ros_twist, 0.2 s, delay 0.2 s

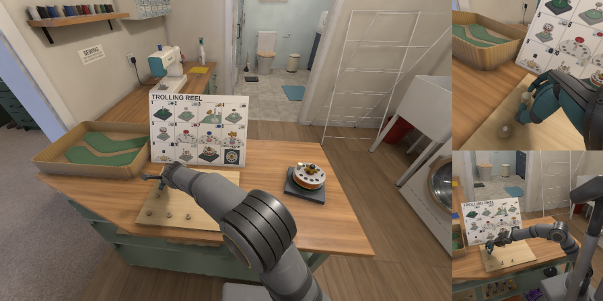R 452 452 28, -4 50 -87, 100 9 1, 18, tips 14 18 91, 14 60 92, 6 37 62. Base. Camera 24 167 566, 76 7 -64, 9 -100 0

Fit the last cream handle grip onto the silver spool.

twist: {linear: {x: 0.000, y: 0.000, z: 0.000}, angular: {x: 0.00, y: 0.00, z: 0.00}}
gripper: {position: 0.013}
thumb: {thumb_x: 0.002, thumb_y: 0.021, thumb_z: 0.000}
index: {index_x: 0.006, index_y: -0.024, index_z: 0.001}
middle: {middle_x: 0.000, middle_y: 0.000, middle_z: 0.000}
cmd_vel: {linear: {x: 0.000, y: 0.000}, angular: {z: 0.00}}
